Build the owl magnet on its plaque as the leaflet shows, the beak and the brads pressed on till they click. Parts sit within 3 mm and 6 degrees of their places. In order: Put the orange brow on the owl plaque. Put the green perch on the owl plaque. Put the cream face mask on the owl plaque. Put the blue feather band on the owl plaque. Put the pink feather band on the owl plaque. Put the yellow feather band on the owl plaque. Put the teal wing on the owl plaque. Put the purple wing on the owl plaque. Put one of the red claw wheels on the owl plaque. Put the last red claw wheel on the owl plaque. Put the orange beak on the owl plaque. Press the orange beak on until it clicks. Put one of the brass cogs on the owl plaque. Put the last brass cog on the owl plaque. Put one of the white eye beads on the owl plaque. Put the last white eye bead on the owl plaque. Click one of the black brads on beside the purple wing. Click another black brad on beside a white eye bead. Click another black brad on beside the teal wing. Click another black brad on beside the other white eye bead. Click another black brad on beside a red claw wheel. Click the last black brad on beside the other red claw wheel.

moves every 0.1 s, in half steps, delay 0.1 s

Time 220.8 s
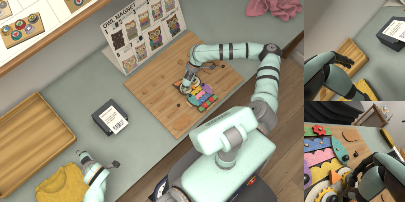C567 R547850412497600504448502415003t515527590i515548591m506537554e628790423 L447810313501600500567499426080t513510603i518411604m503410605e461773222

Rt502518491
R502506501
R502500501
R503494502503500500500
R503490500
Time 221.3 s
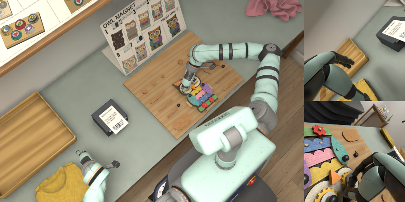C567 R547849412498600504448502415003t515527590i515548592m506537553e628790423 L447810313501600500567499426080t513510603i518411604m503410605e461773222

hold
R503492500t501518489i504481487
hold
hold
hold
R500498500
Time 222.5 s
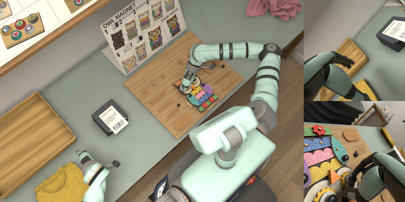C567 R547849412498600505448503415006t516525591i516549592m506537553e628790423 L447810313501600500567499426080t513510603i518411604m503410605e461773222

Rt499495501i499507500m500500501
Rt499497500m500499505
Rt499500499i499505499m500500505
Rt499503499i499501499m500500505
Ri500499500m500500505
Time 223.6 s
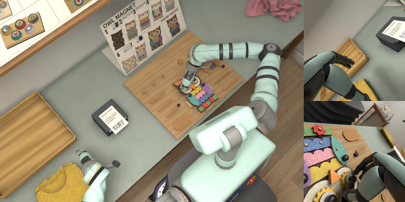C567 R547849412498600505448503415009t514524591i515555592m506537562e628790423 L447810313501600500567499426080t513510603i518411604m503410605e461773222

R520476510500502500500
R539478521497502500500
R562486538497504500500
R577494551498506499500
R586498555497508498500e545464479
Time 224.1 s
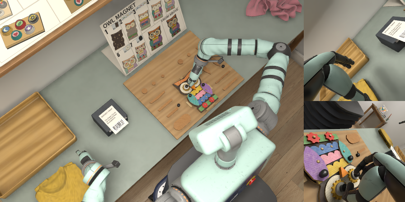C567 R557844419498600504445502416013t514521590i515558592m506537563e636784421 L447810313501600500567499426080t513510603i518411604m503410605e461773222

R589498558497508498500
R589498558498508499500
R587498557498508499500
R584498554498506496500
R578502550498506496500
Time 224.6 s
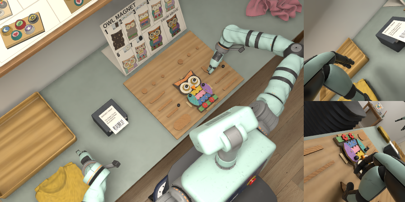C567 R584845436499600501439500421013t514521590i515558592m506537563e648774413 L447810313501600500567499426080t513510603i518411604m503410605e461773222

R562512538
R545522526500504500500
R525522513
R509516504
R503508500
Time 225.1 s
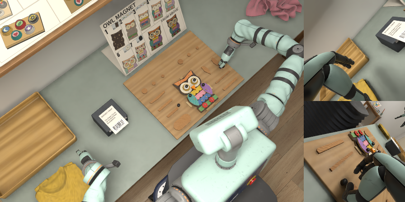C567 R595849443499600500436499423013t514521590i515558592m506537563e650775412 L447810313501600500567499426080t513510603i518411604m503410605e461773222

R501500498501500498500
hold
hold
R500502497
R500506497
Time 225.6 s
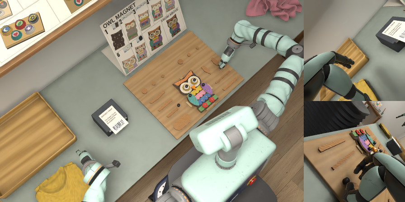C567 R595850443500600500436500423013t514521590i515558592m506537563e650776413 L447810313501600500567499426080t513510603i518411604m503410605e461773222

R500512497
R501518498
R501516498
R501510498
R501504498
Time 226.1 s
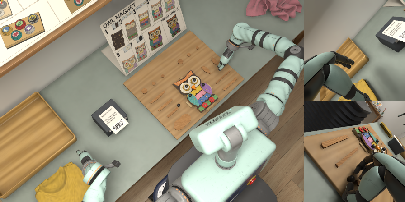C567 R595855443500600500436500423013t514521590i515558592m506537563e649779413 L447810313501600499567499426080t513510603i518411604m503410605e461773222

hold
hold
Rt500505500i500495500
hold
Ri500495500
Ri500495500
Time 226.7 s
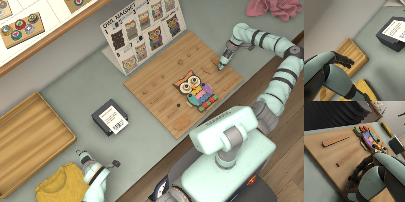C567 R595855443500600500436500423007t514525591i515554592m506537563e649779413 L447810313501600500567499426080t513510603i518411604m503410605e461773222

Rt500501500i500495500
Rt500501500i501495500
Rt500499499i500499499
Rt501502498i501497497m500500498
R500494497m500500497
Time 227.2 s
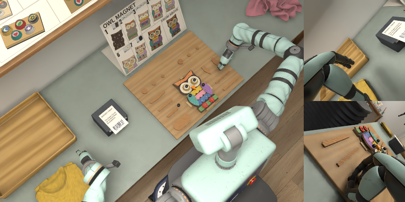C567 R595855443500600500436500423005t514525590i515550592m506537562e649779413 L447810313501600500567499426080t513510603i518411604m503410605e461773222

R500486497t501504499i501497499
R500478497m500500497
R501474496
R496466482i500496499m500500497
R487458461t500504499
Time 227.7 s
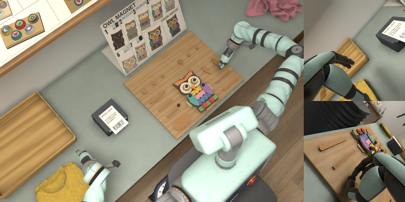C567 R594851442500600500436500423004t515526590i516549592m506537558e650777413 L447810313501600499567499426080t513510603i518411604m503410605e461773222

R477460436
R467474414498502499500m500500498
R462488400
R460494396
R461496397
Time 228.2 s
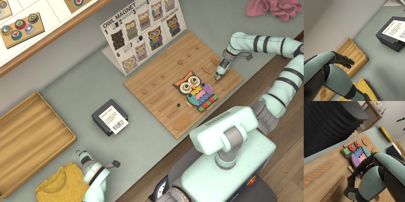C567 R586844421501600501436501423003t515526590i515549592m506537555e653766408 L447810313501600499567499426080t513510603i518411604m503410605e461773222

R463498401499502502500
R469500413
R475504429
R481510451
R491514476
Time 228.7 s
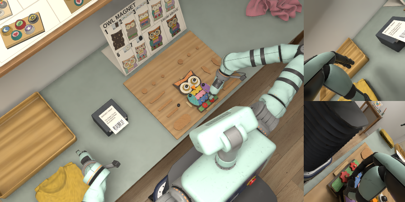C567 R577846397501600501435501424003t515527590i515549592m506537555e653767409 L447810313501600500567499426080t513510603i518411604m503410605e461772222

R499510492
R501504496499500502500
hold
hold
hold
R502498501498500503500
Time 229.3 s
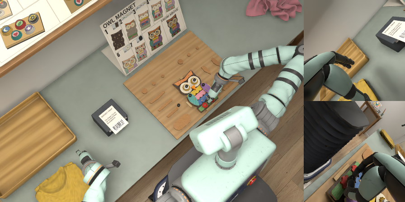C567 R576848396500600500435500424003t515527590i515549592m506537555e653769409 L447810313501600500567499426080t513510603i518411604m503410605e461773222

R502500501495500506500
R502502501494500508500
R503502500495500506500
R501502498
R501504498e494498505
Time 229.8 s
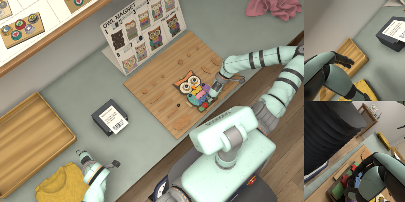C567 R576848396495600496435494424003t515527590i515549592m506537555e653769409 L447810313501600500567499426080t513510603i518411604m503410605e461773222

R501504498e494498505
R501502498e499506502
R501502498
hold
hold
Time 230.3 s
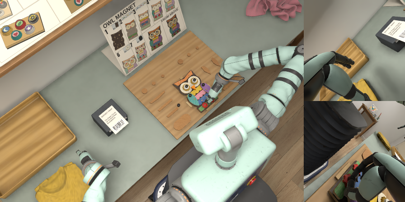C567 R576850396495600496435494424003t515526590i515549592m506537555e653770409 L447810313501600499567499426080t513510603i518411604m503410605e461773222

hold
hold
hold
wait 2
Rt501509496i502492495
R501500498t501515492i503486491
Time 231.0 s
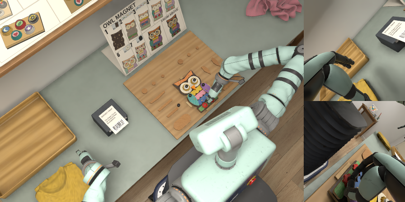C567 R576850396495600496435494424003t515526590i515549592m506537555e653770409 L447810313501600500567499426080t513510603i518411604m503410605e461773222

R501504498t502519489i504483488m500501499
R501508498
R500512500m500501499
R500514500m500500499
R500514500i504483489
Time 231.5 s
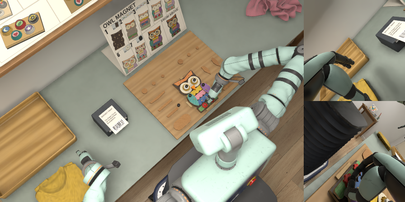C567 R576850396495600496435494424004t514526590i515548591m506538554e653770410 L447810313501600500567499426080t513510603i518411604m503410605e461773222

R500512500
R501508498
R501502498
R501496498499500502500
R500492500
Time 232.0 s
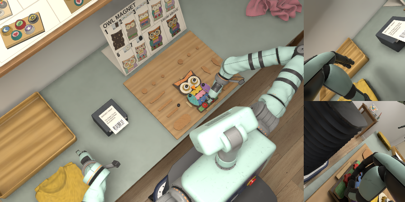C567 R576850396495600496435494424003t514527590i515548591m506538553e653770410 L447810313501600499567499426080t513510603i518411604m503410605e461772222

hold
hold
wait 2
R501498498
R501500498t502515492i503486491
R500500500t501505498i501495498
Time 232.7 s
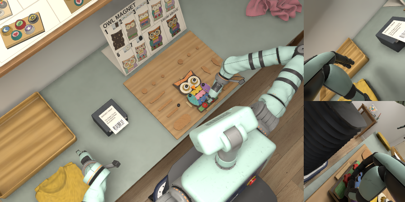C567 R576850396495600496435493424003t514527590i515548592m506538553e653770409 L447810313501600500567499426080t513510603i518411604m503410605e461773222

Rt500499500i500501500
Rt500498500
Rt500498500i500502500
Rt500497500i500502500
R501498498t499496500i499504500
Rt500498500
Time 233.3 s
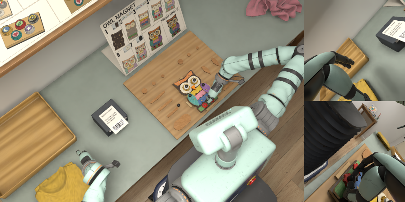C567 R576850397495600496435493424009t514523590i515551592m506538553e653770409 L447810313501600500567499426080t513510603i518411604m503410605e461773222

Rt500501500i499504500m500499503
Rm500500505
Rm500500505
Rm499500505
Rm499499504
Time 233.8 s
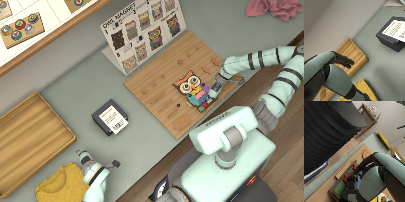C567 R576850396495600495435493424010t514523591i514555592m506537558e653770409 L447810313501600500567499426080t513510603i518411604m503410605e461773222

hold
R501496498m500500502
R501488498
R500480497500498500500t500498500i500502499
R490472497501490498500
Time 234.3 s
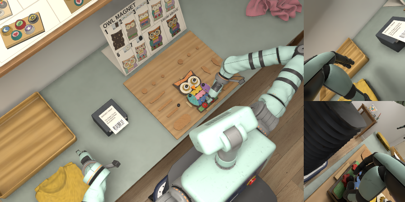C567 R576849396495600496435493424010t514523590i514556592m505536562e653769409 L447810313501600500567499426080t513510603i518411604m503410605e461773222

R476470495501478498500t500498500
R457480491501460498500
R438492489503444500500
R427498488503434500500e393584558
R421498486504428498500
